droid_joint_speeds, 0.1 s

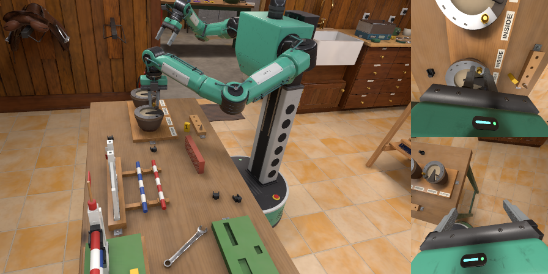R joints -1 71 27 135 -103 90 25, 456 -414 266, 56 12 -82, 20 -98 0, 110. L joints 72 12 -66 76 67 -103 132, 662 18 119, 1 0 -100, -96 27 -1, 21. Torso joints 657. Base. Camera 1030 1105 698, -43 -72 -55, -88 46 9

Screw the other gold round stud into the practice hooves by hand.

[0.00, 0.00, 0.00, 0.00, 0.00, 0.00, 0.00, 0.00, 0.00, 0.00, 0.00, 0.00, 0.00, 0.00, 0.00, 0.81, 0.000, 0.000, 0.000, 0.00]
